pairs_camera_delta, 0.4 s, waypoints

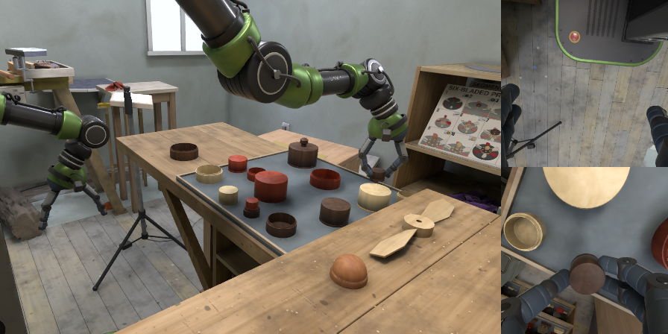R 327 10 913, -4 93 37, -96 -14 24, 26, tips 0 -21 144, 12 22 146, -12 22 146. L -470 131 954, -4 93 37, -78 20 -59, 126, tips 0 75 145, 12 -74 147, -12 -74 147. Base. Camera 1196, 4 -93 -37

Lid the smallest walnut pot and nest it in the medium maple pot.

R: position x=-86 y=-10 z=-50 rotation rx=-0.1 ry=+0.3 rz=+0.4 grip=-15 thumb thumb_x=+0 thumb_y=+22 thumb_z=-9 index index_x=+0 index_y=-19 index_z=-7 middle middle_x=+0 middle_y=-19 middle_z=-7 | L: position x=+0 y=+0 z=+0 index index_x=+0 index_y=+0 index_z=+0 middle middle_x=+0 middle_y=+0 middle_z=+0 | base forward=+0 left=+0 turn_left=+0.0
